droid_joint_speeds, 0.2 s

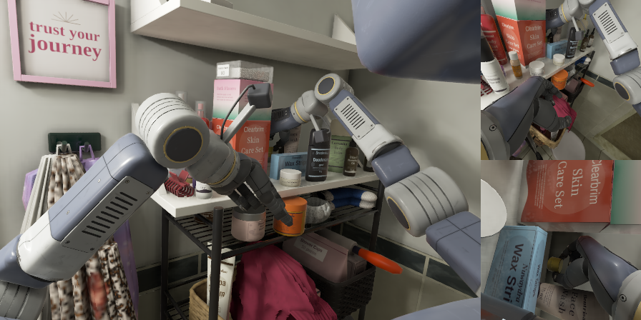R joints 0 111 -35 16 66 -72 -83, 754 -63 1569, 70 -6 -71, 13 99 5, 14, tips 15 27 124, 15 67 125, 6 44 66, -10 41 59, -22 41 53. L joints 34 89 -37 112 83 -88 82, 403 7 1518, -7 -70 -71, -99 15 -5, 28, tips 15 -17 124, 15 -77 125, 6 -43 74, -10 -40 66, -21 -39 60. Torso joints 830. Camera -29 164 1681, 96 -19 -19, -18 -98 6

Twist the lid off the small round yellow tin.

[0.26, 0.05, -0.03, 0.19, 0.47, -0.22, 0.31, 1.00, 0.000, 0.000, 0.000, 0.000, 0.000, 0.000, 0.000, 0.000, 0.000, 0.000, 0.000, 0.000, 0.000, 0.000, 0.000, -0.01, 0.01, 0.00, 0.00, 0.00, 0.00, 0.01, 0.71, 0.000, 0.000, 0.000, 0.000, 0.000, 0.000, 0.000, 0.000, 0.000, 0.000, 0.000, 0.000, 0.000, 0.000, 0.000, 0.000]
